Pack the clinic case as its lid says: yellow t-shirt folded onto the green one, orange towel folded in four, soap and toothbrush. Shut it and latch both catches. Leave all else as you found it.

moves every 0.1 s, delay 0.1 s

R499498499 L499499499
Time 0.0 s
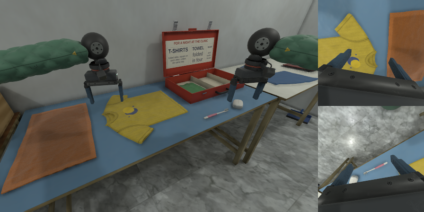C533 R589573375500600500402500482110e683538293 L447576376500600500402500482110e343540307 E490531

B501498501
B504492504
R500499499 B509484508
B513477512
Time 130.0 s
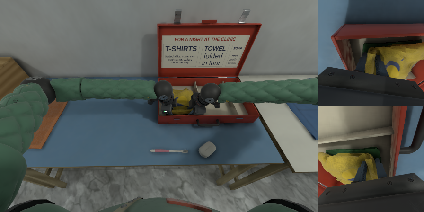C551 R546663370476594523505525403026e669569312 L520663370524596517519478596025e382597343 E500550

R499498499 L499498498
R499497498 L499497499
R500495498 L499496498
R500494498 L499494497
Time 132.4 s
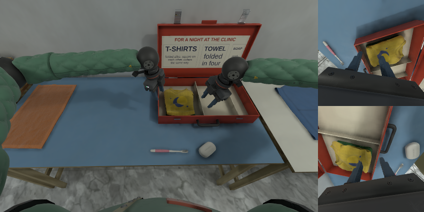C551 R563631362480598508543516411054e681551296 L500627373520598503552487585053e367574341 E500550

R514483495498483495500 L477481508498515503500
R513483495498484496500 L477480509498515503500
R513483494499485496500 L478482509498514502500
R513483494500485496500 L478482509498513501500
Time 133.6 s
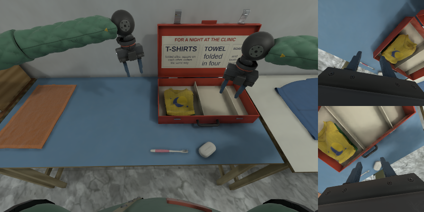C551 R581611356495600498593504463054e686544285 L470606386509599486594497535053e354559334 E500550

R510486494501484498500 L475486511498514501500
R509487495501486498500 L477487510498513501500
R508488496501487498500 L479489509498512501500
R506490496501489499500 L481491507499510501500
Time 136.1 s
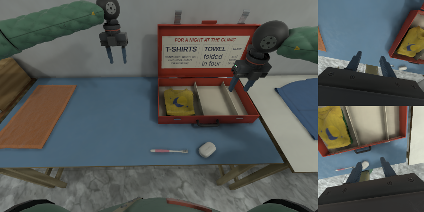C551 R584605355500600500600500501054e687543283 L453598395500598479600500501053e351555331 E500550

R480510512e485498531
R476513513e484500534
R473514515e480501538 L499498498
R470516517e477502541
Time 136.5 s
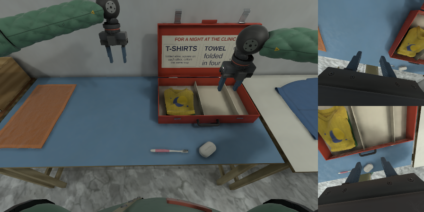C551 R574611361500600500600500501057e681541296 L453597395500598479600500501053e351553331 E500550

R470518518e475504541
R468519518e475505540
R469518517501500500503e474506538
R471518516e473507536
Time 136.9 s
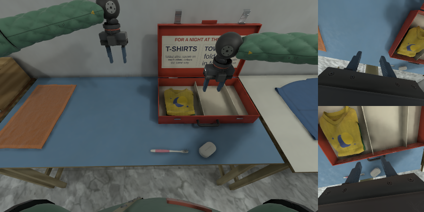C551 R561620369501600500600499501057e671543311 L453597395500598479600500501053e351553331 E500550

R474516516
R475516514
R477515514
R480515513
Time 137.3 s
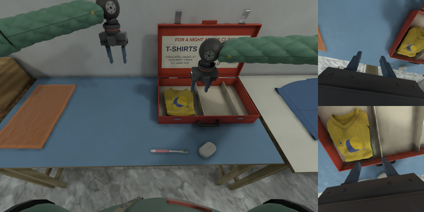C551 R550628376501600500600499501060e661546323 L453597395500598479600500501053e351553330 E500550

R482515511
R485513510
R488512509
R490512508e485505514
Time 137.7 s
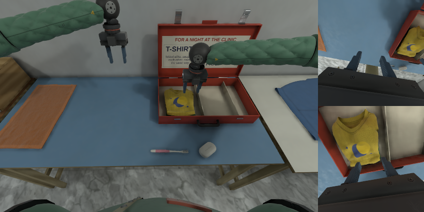C551 R544634381501600500600499501060e655549329 L453597394500598479600500501053e352553330 E500550

R491512508e484507514
R492511508e487510512
R492511507e488510511
R492510507e487508511
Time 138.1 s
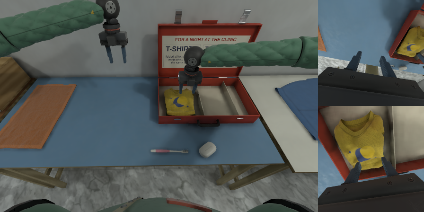C551 R540640385501600500600499501060e650552333 L453597395500598479600500501053e352553330 E500550

R493511506e488509510
R494510506 L500498499
R494510506
R495509505
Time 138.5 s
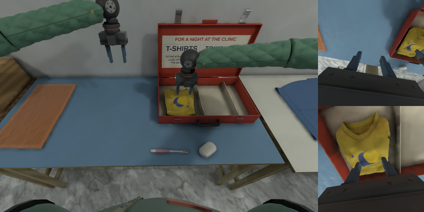C551 R537645388501600500600499501060e646554336 L453597394500598479600500501053e352553330 E500550

R495508505
R496508504
R496508503
R497506502
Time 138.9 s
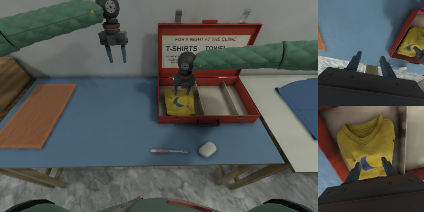C551 R535649391501600500600499501060e644556338 L453597394500598479600500501053e352553330 E500550

R498505502
R499504501
R500503500
R500502500
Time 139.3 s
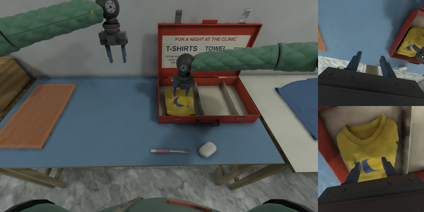C551 R534651391501600500600499501060e643557339 L453597394500598479600500501053e352553330 E500550

R500501499
R500500499
R500500499
hold
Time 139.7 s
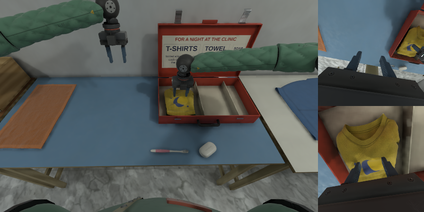C551 R534652392501600500600499501060e642558339 L453597394500598479600500501053e352553330 E500550

hold
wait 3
R502498499
hold
hold
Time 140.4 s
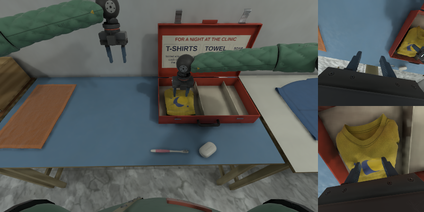C551 R534652392501600500600499501060e643558339 L453597394500598479600500501053e352553330 E500550

hold
R500500499
R500503499
R500504499
R501504499
R501504499
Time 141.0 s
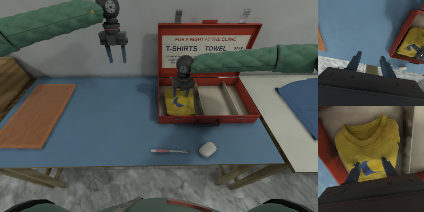C551 R534654392501600500600499501060e642559339 L453597394500598479600500501053e352553330 E500550

R500505499
R500504499
R500504499
R500504499e494503504
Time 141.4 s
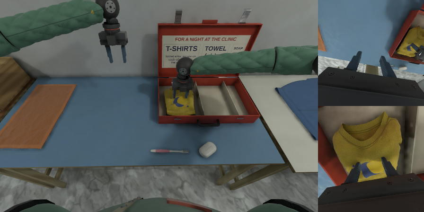C551 R534656392501600500600499501060e642560339 L453597394500598479600500501053e352553330 E500550

R500504499
R501504499
R501505499
R501505499
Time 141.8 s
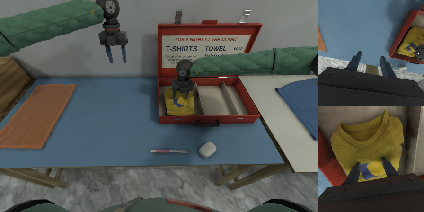C551 R534659392501600500600499501060e642561340 L453597394501598479600500501053e352553330 E500550

R501505499
R501504499
R500504499
R500505499
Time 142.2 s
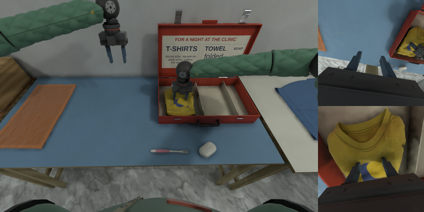C551 R534661392501600500600499501060e641562340 L453597394500598479600500501053e352553330 E500550

R500505499
R500504499
R501505499
R501503498
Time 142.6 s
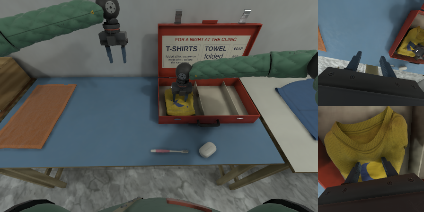C551 R534664392501600500600499501060e641564340 L453597394500598479600500501053e352553330 E500550

R500498498
R500495499
R501494499
R501493499
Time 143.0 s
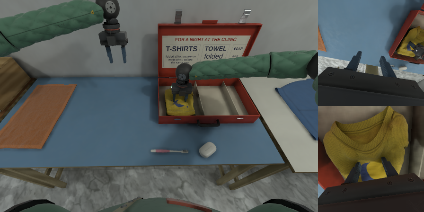C551 R534664392501600500600499501060e641564340 L453597394500598479600500501053e352553330 E500550

R500492499
R500492499
R500493499
R500493499
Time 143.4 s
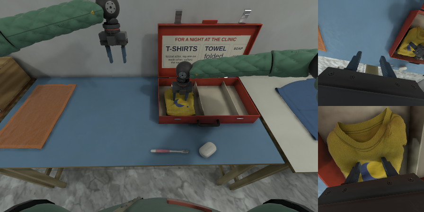C551 R534661392501600500600499501060e642562340 L453597394500598479600500501053e352553330 E500550

R501493499
R501493499
R500493499
R500493499
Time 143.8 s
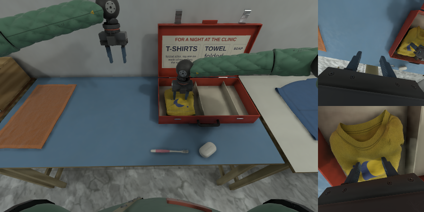C551 R534658392501600500600499501060e642561339 L453597394500598479600500501053e352553330 E500550

R500493499
R500493499e496499503
R500493499e496498503
R500493499e496499503
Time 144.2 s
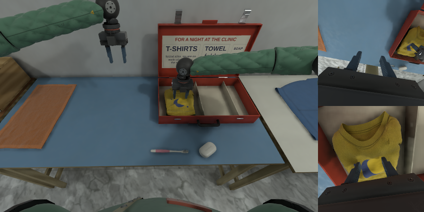C551 R534656392501600500600499501060e642559339 L453597394500598479600500501053e352553330 E500550

R500493499
R501495499
hold
hold
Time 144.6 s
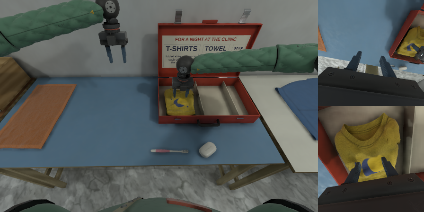C551 R534654392501600500600499501060e643558339 L453597394500598479600500501053e352553330 E500550

hold
R500497489
R501495480500500501500
R501496476
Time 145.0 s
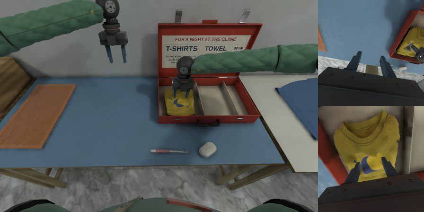C551 R534653388500600500600500501060e644558338 L453597394501598479600500501053e352553330 E500550

R501501475
R500508482
R500514490e495509503
R500516496e494508504
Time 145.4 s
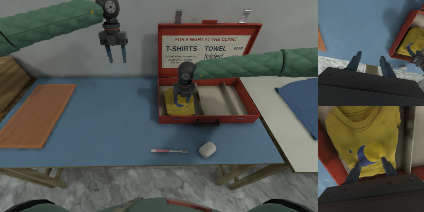C551 R534656380500600500600500501060e646560337 L453597395500598479600500501053e352553331 E500550

R500515498
R500514499
R501512499
R501508499
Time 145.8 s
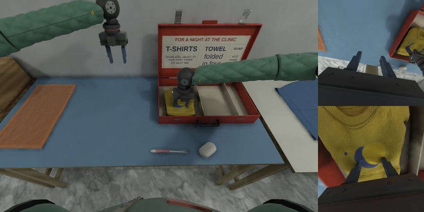C551 R535663380500600500600500501060e645564337 L453597394500598479600500501053e352553330 E500550

R500504499
R500502499
R501499499
R501490499
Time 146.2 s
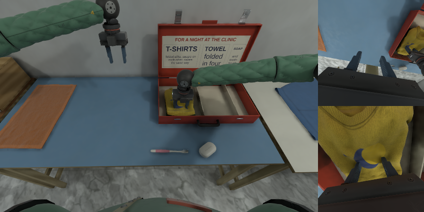C551 R535665380500600500600500501060e645564337 L453597395500598479600500501053e352553330 E500550

R500481499
R500475501
R500474506500500500530
R500478518e492489507
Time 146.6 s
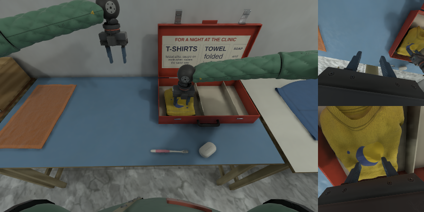C551 R535656381500600500600500501060e646560336 L453597394500598479600500501053e352553330 E500550

R500484530
R500491537
R500498537
R500502530
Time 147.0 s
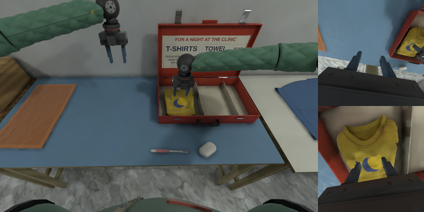C551 R534652396500600500600500501065e642558340 L453597395500598479600500501053e352553330 E500550

R500506519
R501510509
R501514503
R501516500
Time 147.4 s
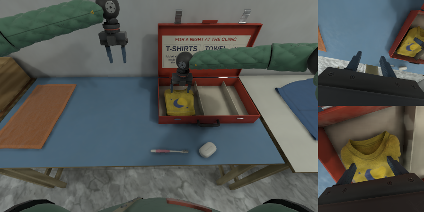C551 R534656402500600500600500501090e639561342 L453597394500598479600500501053e352553330 E500550

R501515500e491510505
R500514499e491509505
R500512499e491509505
R500509499
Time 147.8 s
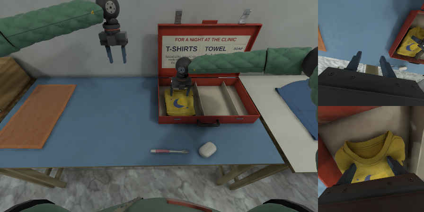C551 R534663402500600500600500501090e637563342 L453597394500598479600500501053e352553330 E500550

R501504499
R501502499
R501499499
R501491499
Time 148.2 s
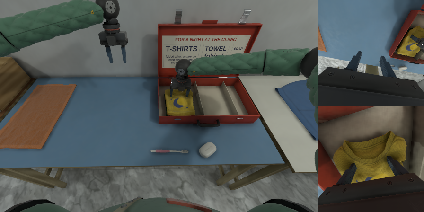C551 R534664402500600500600500501090e637564343 L453597394501598479600500501053e352553330 E500550

R501481499
R500473498
R500470496500500500494
R501474494
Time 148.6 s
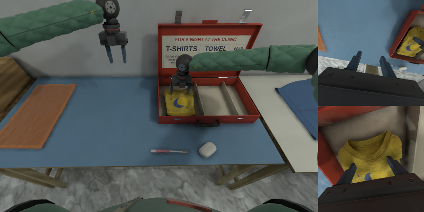C551 R534656402500600500600500501090e638561342 L453597394500598479600500501053e352553330 E500550

R503480493500500500481
R506478488
R509471484500500500489e509487494
R510468481
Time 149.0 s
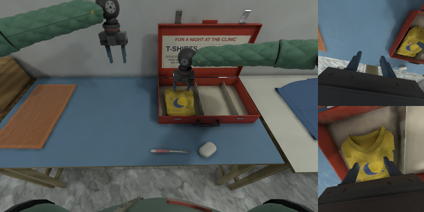C551 R536646398500600500600500501061e642556339 L453597394501598479600500501053e352553330 E500550

R512468480500500500495
R514468478
R515470477
R516472476
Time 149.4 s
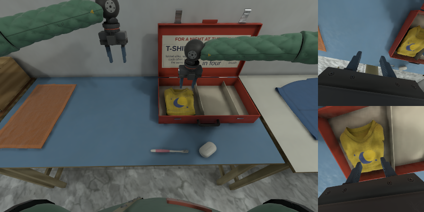C551 R542631388500600501600500501055e652547331 L453597394501598479600500501053e351553330 E500550

R518474475e518489483
R519474474e518489482
R521474472e520492479
R524475470e521492476
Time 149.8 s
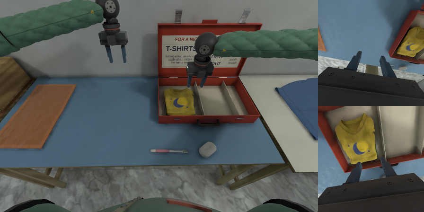C551 R551620377500600501600500501055e662542321 L453597395501598479600500501053e351553330 E500550

R525477470
R526477469
R528479467
R530480467
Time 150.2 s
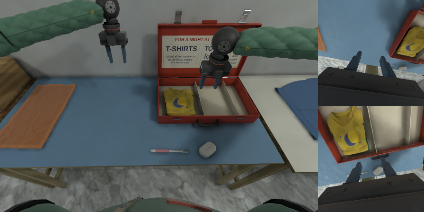C551 R561612366500600501600500501055e671540311 L453597395500598479600500501053e351553331 E500550

R530482468
R523486474
R515490482
R507495491
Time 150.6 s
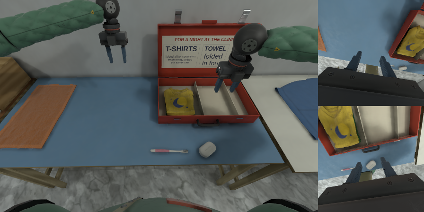C551 R573605353500600501600500501055e683541292 L453597395500598479600500501053e351553331 E500550

R501498497
hold
hold
hold
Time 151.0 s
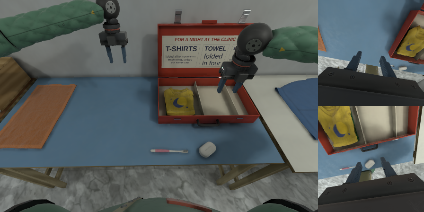C551 R573605353500600500600500501055e683541291 L453597395500598479600500501053e351553331 E500550

hold
R499498498
R498498498
R498498499
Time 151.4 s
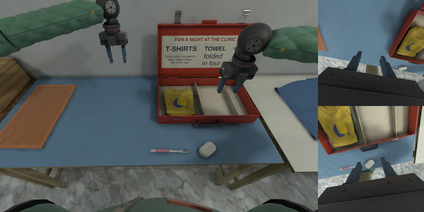C551 R573605352500600500600500501055e683541291 L453597395500598479600500501053e351553331 E500550

hold
hold
hold
B500502500
B500506500
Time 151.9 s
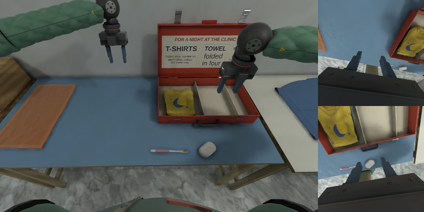C551 R573605352500600500600500501055e683541291 L453597395500598479600500501053e351553331 E500550

B500511500
B500518500
B500525500
B500530500
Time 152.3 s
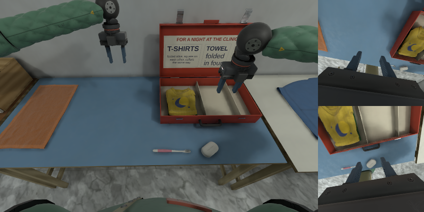C551 R572605352500600500600500501055e680541292 L452597395500598479600500501053e348553330 E500550

B500536500
B500541500
B500546499
B500550500
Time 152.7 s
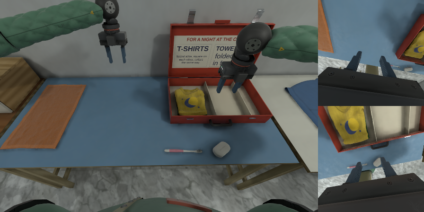C551 R572605352500600500600500501055e680541291 L452597395500598479600500501053e348553331 E500550

B500553500
B500558500
B500562500
B500563500
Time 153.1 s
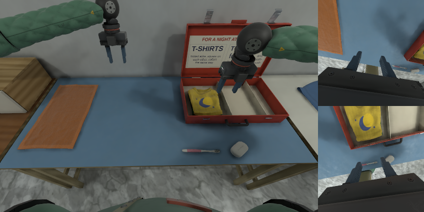C551 R572605352500600500600500501055e679541291 L452597395500598479600500501053e347553331 E500550

B500565500
B500568500
B500566500
B500567500
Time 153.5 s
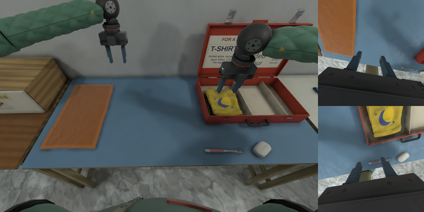C551 R573605352500600500600500501055e680541291 L453597395500598479600500501053e348553331 E500550

B500567500
B500565500
B500564500
B500560499
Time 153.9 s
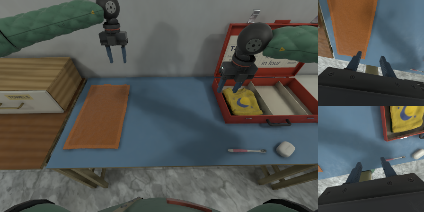C551 R573605352500600500600500501055e681541291 L453597395501598479600500501053e349553331 E500550

B500559500
B500555500
B500551500
B500545500
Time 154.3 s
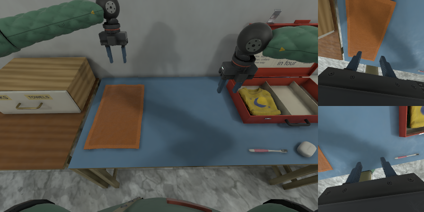C551 R573604352500600500600500501055e681541291 L453597395501598479600500501053e349553331 E500550

B500541500
B500536500
B500530500
B500525500
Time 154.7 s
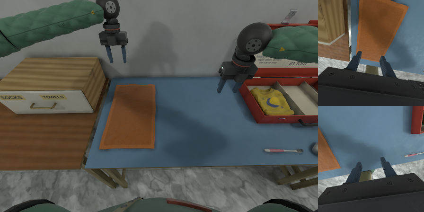C551 R573604352500600500600500501055e684541291 L453597395501598479600500501053e352553331 E500550

B500518499
B500512500
hold
hold
